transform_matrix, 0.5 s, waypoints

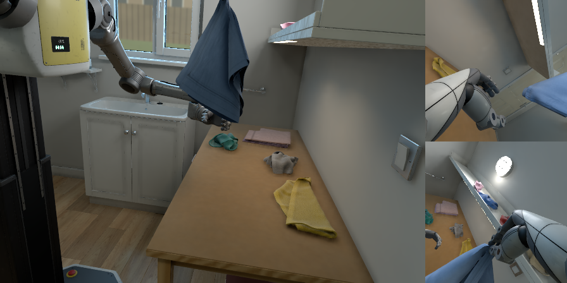R 568 25 1483, 20 17 -96, 74 62 26, 0, tips 17 38 133, 24 51 135, 6 50 135, -11 51 132. L 534 267 1071, 1 -100 0, -100 -1 0, 54, tips 13 -16 134, 25 -86 135, 7 -85 135, -11 -86 131. Base. Camera 652 -802 1363, -10 94 -33, 99 14 8
right matrix: -0.644 0.738 0.200 0.568 0.765 0.621 0.172 0.025 0.002 0.264 -0.965 1.483; gripper: 0.000; thumb: 0.017 0.038 0.133; index: 0.024 0.051 0.135; middle: 0.006 0.050 0.135; ring: -0.011 0.051 0.132
left matrix: 0.001 -1.000 0.005 0.534 0.005 -0.005 -1.000 0.267 1.000 0.001 0.005 1.071; gripper: 0.054; thumb: 0.013 -0.016 0.134; index: 0.025 -0.086 0.135; middle: 0.007 -0.085 0.135; ring: -0.011 -0.086 0.131
base: 0.000 0.000 0.000

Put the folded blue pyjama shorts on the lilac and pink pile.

right matrix: -0.645 0.738 0.200 0.568 0.764 0.622 0.172 0.025 0.003 0.263 -0.965 1.484; thumb: 0.020 0.068 0.120; index: 0.020 0.033 0.126; middle: 0.005 0.041 0.130
left matrix: 0.000 -1.000 0.005 0.534 0.005 -0.005 -1.000 0.267 1.000 0.000 0.005 1.071; gripper: 0.053; middle: 0.006 -0.086 0.135; ring: -0.011 -0.086 0.132
